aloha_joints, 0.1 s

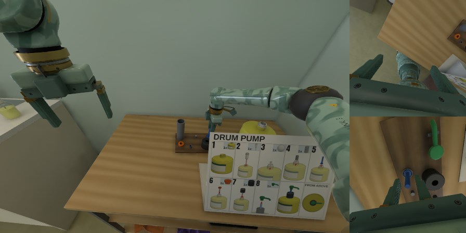R joints 104 47 -115 75 123 -84 -22, 564 -364 82, -1 -1 -100, -95 31 1, 34. L joints 139 30 -108 97 160 -110 97, 458 129 363, 0 0 -100, 0 -100 0, 110. Torso joints 298. Base. Camera 165 -25 546, 76 -23 -61, -29 -96 0
[2.427, 0.516, -1.882, 1.688, 2.787, -1.913, 1.693, 1.00, 1.810, 0.820, -2.010, 1.301, 2.155, -1.472, -0.390, 0.31, 0.298, 0.000, 0.000, 0.000]

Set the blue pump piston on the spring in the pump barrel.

[2.427, 0.516, -1.882, 1.687, 2.787, -1.913, 1.693, 1.00, 1.809, 0.818, -2.009, 1.297, 2.158, -1.474, -0.392, 0.07, 0.298, 0.000, 0.000, 0.000]
